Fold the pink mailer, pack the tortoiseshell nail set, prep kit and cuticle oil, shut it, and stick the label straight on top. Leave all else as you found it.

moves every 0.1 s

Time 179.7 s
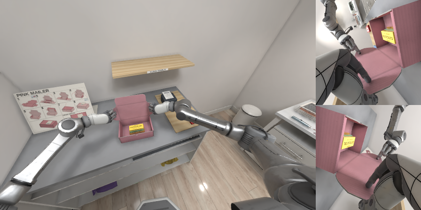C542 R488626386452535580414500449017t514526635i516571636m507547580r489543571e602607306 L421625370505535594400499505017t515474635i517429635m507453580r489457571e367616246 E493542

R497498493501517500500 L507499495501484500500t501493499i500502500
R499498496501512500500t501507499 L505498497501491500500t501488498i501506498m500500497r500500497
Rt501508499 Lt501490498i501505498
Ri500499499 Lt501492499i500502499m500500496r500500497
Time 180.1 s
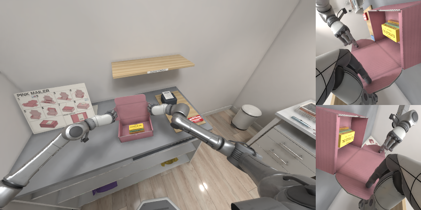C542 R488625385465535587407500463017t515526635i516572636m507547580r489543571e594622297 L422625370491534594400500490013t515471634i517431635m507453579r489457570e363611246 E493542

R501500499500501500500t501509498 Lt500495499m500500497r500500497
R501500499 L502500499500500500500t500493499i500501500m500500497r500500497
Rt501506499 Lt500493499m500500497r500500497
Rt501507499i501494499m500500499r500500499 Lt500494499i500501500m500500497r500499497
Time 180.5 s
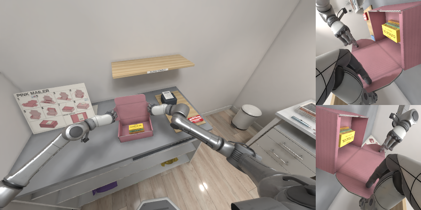C542 R488625385466534587407500463014t515529634i516572635m507547580r489543571e593623296 L422625369491534594400500490009t515468634i517433634m507453575r489457566e363611246 E493542

Rt501512497i502488497m500500496r500500497 L501499499t500502500i499495501m500499504r500500506
R500500497t502519495i503482495 L502499498t500501500i499498501m500500507
R499499492500501500500t501519494m500500497r500500497 L505498494499499500500i500501501
R498498488t500516495i501488496m500500497r500500497 L509498491t500499500
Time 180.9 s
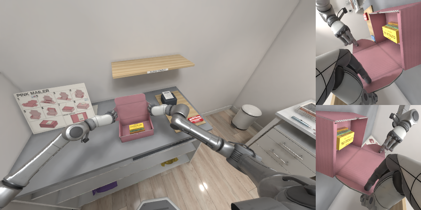C542 R488626385466534587407500463001t517537632i518562633m507547576r489544569e593624295 L423625369491534594400500490013t515471634i516430635m507453579r489457571e363611245 E493542

R496498487500502500500t500511497i501491497m500500497r500500497 L511498490500499500500i500505500e500500500
R494498488t499509497m500500497r500500497 L513499492i500505500e502502501
R492499489t499511497i501493498m500500497r500501497 L513499494i500505500
R491498491t500512496i501493498m500500497r500501497 L514499496i501505500
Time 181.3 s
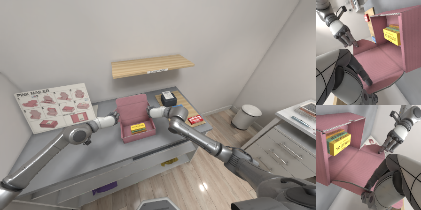C542 R485625380467535588406500465000t517542631i518557632m507547573r489544564e590628292 L427625366490534594401500489012t515473635i517437636m507453580r489457572e363612245 E493542

R490499492t499511497m500500497r500501497 L515499498i501506500
R489499492t499511497i501491497m500500497 L515498500i501505500
R488499493t499511497i502489496m500501497r500501498 L515498501i501506500
R489499495t499511496i502488495 L512498501t501490498i501506498m500500499r500500499
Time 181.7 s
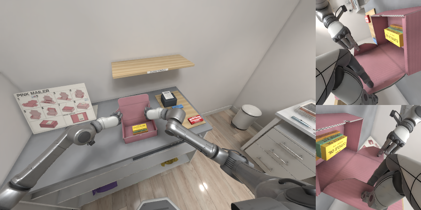C542 R481625377468535588406500465000t518543632i518559634m507548569r489545561e585630291 L433625365490534593401500489010t515473635i518443636m507453580r489457572e367616246 E493542

R493499497t499511496r500502499 L508499501t502483496i502511495m500500496r500500497
Rt499511496 Lt503476493i503516491
Rt499511496 L502499499t502480494i502512494m500500497r500500497
Rt499511496 Lt501483495i502510495m500500497r500500497
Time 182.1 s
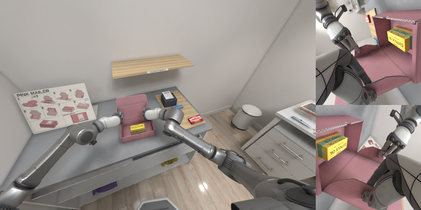C542 R479625377468535588406500465000t518543632i518558633m507549568r489547560e584631290 L434625366490534593401500489000t516465633i519451632m507452577r489457569e369618246 E493542

Rt499511496 Lt501484495m500500497r500500497
R502500496t498511496 L504500498500499501500t501484495m500500497r500500497
R508502492500498500500t498511496 L510502496500498501500t501484495m500500497r500499497
R512506487500497500500t498511496 L515505492500498500500t501484495m500500497r500499497e515516497
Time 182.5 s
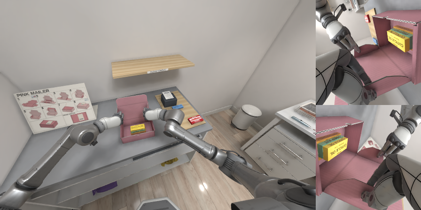C542 R481626375467535588406500465000t518543632i518558633m507549568r489547560e586630290 L436625365488534593401500487000t516465633i519451632m507452573r489456565e371620246 E493542

R512510484t498511496i502487494 L513508486500498500500t501484495m500500497r500499497e512513491
R508513482500500500500t498512496i502486494 L509511482t501484495i502511495m500500497r500499497
R506516483500502500500t498512496 L506514481499498500500t501484495m500500497
R506518484500503500500t498512496i502487495 L505516482499497500500t501484495m500499497r500499498
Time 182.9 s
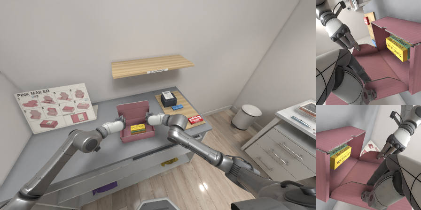C542 R484630369466534588407500464000t517543632i518558633m507549568r489547560e589633283 L439629359485533593401500485000t516465633i520450633m507452569r489455561e375625240 E493542

R507520486500504500500t498512496 L504518484499496500500t500485495r500498499
R507521488500505500500t498512496e491516470 L503520486500495500500t500485495i501512494
R507522490500505500500t498513495i502487494e489515470 L502521487500495500500t500485495r500499500
R506519492500505500500t498514495 L502518489499496500500t500485495
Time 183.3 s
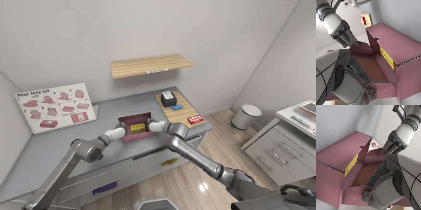C542 R487638364472534590405500470000t517543633i518557633m507548568r489547560e586639271 L439637353479533592402500478000t516464633i520450633m507451567r489453560e382631230 E493542

R503511495t498514495 L501511494t501484495i502514494
Rt498514495 Lt501484495
Rt498514495 Lt501484495
Rt498514495 Lt501484495i503515492
